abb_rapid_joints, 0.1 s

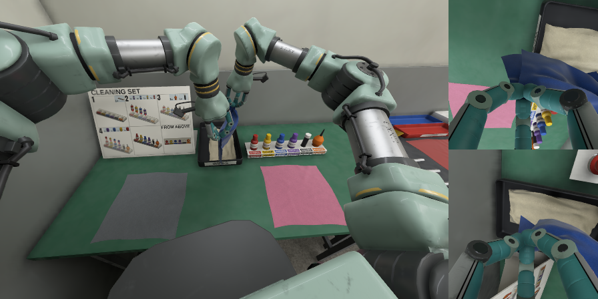R joints 106 35 -88 78 -128 107 44, 648 -240 222, 35 1 -94, -76 58 -28, 0, tips 0 -5 146, 8 0 147, -3 7 146. L joints 115 0 -98 80 -93 92 75, 478 -121 208, 6 -16 -98, 91 42 -1, 0, tips 0 7 144, 5 -2 145, -9 -5 144. Torso joints 266. Base. Head -17 43. Camera 106 -26 506, 70 -22 -69, -30 -96 0
T_ROB_R: MoveAbsJ [105.6,35.5,-87.8,77.7,-127.8,106.6,43.8], vmax, fine, tool0;
T_ROB_R: g_MoveTo 0.0;
T_ROB_R: Set_thumb [0.0,-5.3,146.1];
T_ROB_R: Set_index [7.7,0.3,147.5];
T_ROB_R: Set_middle [-3.1,6.7,145.5];
T_ROB_L: MoveAbsJ [115.5,-0.3,-98.0,79.8,-92.5,92.1,75.1], vmax, fine, tool0;
T_ROB_L: g_MoveTo 0.0;
T_ROB_L: Set_thumb [0.0,7.1,144.2];
T_ROB_L: Set_index [5.1,-2.2,145.2];
T_ROB_L: Set_middle [-9.3,-5.4,144.2];
Set_torso [265.6];
Set_base [0.0,0.0,0.0];
Set_head [-17.2,43.0];

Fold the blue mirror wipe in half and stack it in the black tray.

T_ROB_R: MoveAbsJ [106.6,36.8,-88.1,83.0,-128.2,111.5,52.5], vmax, fine, tool0;
T_ROB_R: g_MoveTo 36.4;
T_ROB_R: Set_thumb [0.0,20.0,128.9];
T_ROB_R: Set_index [-27.0,-15.3,117.3];
T_ROB_R: Set_middle [24.5,-13.9,118.6];
T_ROB_L: MoveAbsJ [116.4,2.2,-98.5,83.8,-91.8,93.6,68.4], vmax, fine, tool0;
T_ROB_L: Set_thumb [0.0,0.4,140.9];
T_ROB_L: Set_index [-7.7,4.6,136.8];
T_ROB_L: Set_middle [2.2,1.2,137.2];
Set_base [0.0,-0.1,0.0];
Set_head [-17.3,43.0];
